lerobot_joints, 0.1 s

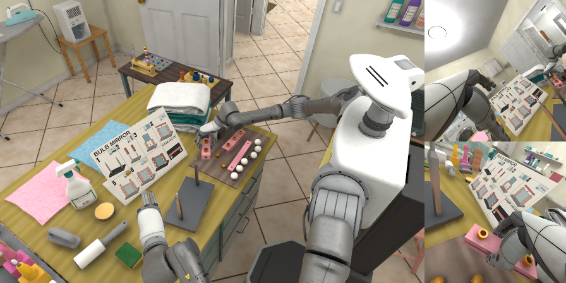R joints 33 38 -46 98 43 -54 26, 663 -139 84, -5 15 -99, 87 49 3, 35, tips 14 25 134, 25 76 135, 7 76 135, -11 44 64. L joints -13 73 11 127 104 -24 -28, 541 383 332, 50 -41 -77, -60 48 -64, 104, tips 9 10 133, 26 -112 135, 6 -113 135, -11 -43 71. Torso joints 892. Base. Camera 157 669 1120, 35 -60 -72, -87 -50 -1
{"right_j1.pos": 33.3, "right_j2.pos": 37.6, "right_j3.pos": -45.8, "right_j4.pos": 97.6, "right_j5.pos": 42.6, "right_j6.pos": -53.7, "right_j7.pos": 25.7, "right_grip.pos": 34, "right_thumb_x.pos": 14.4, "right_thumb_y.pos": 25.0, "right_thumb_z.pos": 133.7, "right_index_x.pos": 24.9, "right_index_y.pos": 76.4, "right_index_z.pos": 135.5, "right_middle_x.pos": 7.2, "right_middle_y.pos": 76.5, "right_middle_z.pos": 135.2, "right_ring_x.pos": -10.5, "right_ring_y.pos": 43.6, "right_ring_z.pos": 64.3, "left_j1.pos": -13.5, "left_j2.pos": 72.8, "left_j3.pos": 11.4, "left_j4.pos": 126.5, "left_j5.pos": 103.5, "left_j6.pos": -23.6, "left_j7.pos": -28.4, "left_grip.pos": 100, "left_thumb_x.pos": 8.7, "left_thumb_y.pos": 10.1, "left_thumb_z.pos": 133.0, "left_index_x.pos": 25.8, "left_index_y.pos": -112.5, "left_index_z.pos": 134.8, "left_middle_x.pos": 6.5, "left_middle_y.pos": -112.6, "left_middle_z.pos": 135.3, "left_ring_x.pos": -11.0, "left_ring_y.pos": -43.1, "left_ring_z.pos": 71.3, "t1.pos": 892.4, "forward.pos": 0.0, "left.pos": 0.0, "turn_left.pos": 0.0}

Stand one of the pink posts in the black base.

{"right_j1.pos": 31.3, "right_j2.pos": 37.6, "right_j3.pos": -47.6, "right_j4.pos": 107.9, "right_j5.pos": 32.6, "right_j6.pos": -57.4, "right_j7.pos": 28.4, "right_grip.pos": 20, "right_thumb_x.pos": 19.4, "right_thumb_y.pos": 67.0, "right_thumb_z.pos": 117.0, "right_index_x.pos": 22.5, "right_index_y.pos": 52.8, "right_index_z.pos": 128.4, "right_middle_x.pos": 6.1, "right_middle_y.pos": 54.7, "right_middle_z.pos": 126.7, "right_ring_x.pos": -10.5, "right_ring_y.pos": 44.6, "right_ring_z.pos": 62.3, "left_j1.pos": -13.5, "left_j2.pos": 72.8, "left_j3.pos": 11.4, "left_j4.pos": 126.5, "left_j5.pos": 103.5, "left_j6.pos": -23.6, "left_j7.pos": -28.4, "left_grip.pos": 100, "left_thumb_x.pos": 8.8, "left_thumb_y.pos": 9.9, "left_thumb_z.pos": 133.1, "left_index_x.pos": 25.8, "left_index_y.pos": -112.5, "left_index_z.pos": 134.8, "left_middle_x.pos": 6.5, "left_middle_y.pos": -112.6, "left_middle_z.pos": 135.3, "left_ring_x.pos": -11.0, "left_ring_y.pos": -43.1, "left_ring_z.pos": 71.2, "t1.pos": 892.4, "forward.pos": 0.0, "left.pos": 0.1, "turn_left.pos": 0.0}
